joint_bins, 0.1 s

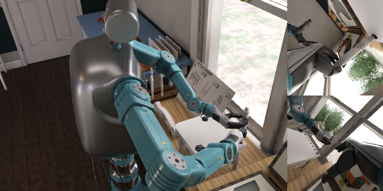R joints 58 91 -85 123 47 -2 24, 416 -300 363, 34 25 -91, 73 54 42, 96, tips 15 -12 123, 21 106 124, 4 106 125. L joints 63 5 -103 74 -62 -37 42, 544 -149 343, 98 -21 -2, 21 98 -4, 18, tips 15 -29 124, 24 -62 125, 6 -62 125. Torso joints 380. Base. Camera -70 -994 1216, 16 79 -59, 97 -25 -7

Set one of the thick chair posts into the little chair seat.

128 128 128 128 128 128 128 255 128 128 128 128 128 128 128 128 128 127 127 128 126 125 128 130 8 128 128 128 128 128 128 128 128 128 128 128 128 128
